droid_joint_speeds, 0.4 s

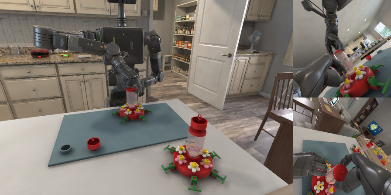R joints 96 37 -105 125 57 -54 56, 377 -25 167, -1 0 -100, 71 71 -1, 51, tips 15 14 124, 25 80 125, 6 80 125, -10 42 56, -22 41 51. L joints -17 17 -45 119 -89 -30 86, 338 5 80, 79 -25 -57, -54 16 -83, 0, tips 15 -41 124, 24 -56 125, 6 -56 125, -10 -40 66, -21 -39 59. Torso joints 326. Base. Camera 1160 -195 462, -87 29 -39, 31 95 2

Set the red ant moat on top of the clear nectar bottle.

[-0.15, -0.34, 0.15, 0.05, -0.24, -1.03, 1.31, 0.62, 0.000, 0.000, 0.000, 0.000, 0.000, 0.000, 0.000, 0.000, 0.000, 0.000, 0.000, 0.000, 0.000, 0.000, 0.000, 0.00, 0.00, 0.00, 0.00, 0.00, 0.00, 0.00, 0.71, 0.000, 0.006, -0.003, 0.000, 0.000, 0.000, 0.000, 0.000, 0.000, 0.000, 0.000, 0.000, 0.000, 0.000, 0.000, 0.000, 0.000, 0.000, 0.000]
